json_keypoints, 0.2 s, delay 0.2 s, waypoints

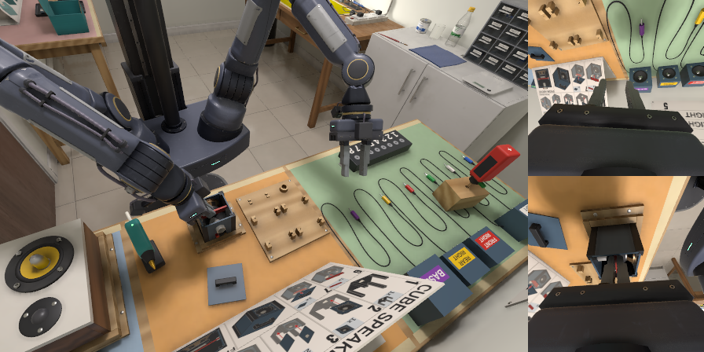R 416 -74 84, 4 42 -91, -99 11 1, 4. L 554 249 183, 58 -29 -76, 45 90 0, 35. Base. Camera 750 -189 627, -50 41 -76, 56 82 8
{"right": {"points": [411.8, -124.3, 193.0, 427.9, -74.9, 84.1, 404.3, -72.4, 84.4]}, "left": {"points": [484.8, 283.8, 275.0, 566.4, 273.8, 183.3, 541.7, 224.3, 183.4]}, "base": [0.0, 0.0, 0.000]}

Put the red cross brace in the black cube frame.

{"right": {"points": [411.7, -124.5, 192.1, 433.1, -75.8, 83.1, 398.6, -72.2, 83.5]}, "left": {"points": [485.4, 284.6, 274.6, 567.0, 274.6, 182.9, 542.3, 225.0, 183.0]}, "base": [0.2, 0.0, 0.000]}
